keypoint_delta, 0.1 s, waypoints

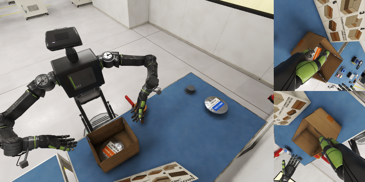R -369 686 322, 84 -12 54, 15 99 -1, 30, tips 55 104 74, 27 143 97, 4 153 102, -18 145 97, -40 123 85. L -64 709 473, -85 5 -52, -22 -94 27, 40, tips 71 -83 90, 26 -137 104, 4 -138 116, -16 -127 112, -36 -104 101. Base. Camera 1851, -2 75 66, 100 3 0

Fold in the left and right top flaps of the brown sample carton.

R501500501499499499499499500t500500500i500499500m500500500r500500500l500500500 L500499499501513498497490504t491481484i501495495m500488490r499484488l497483485 B500500500
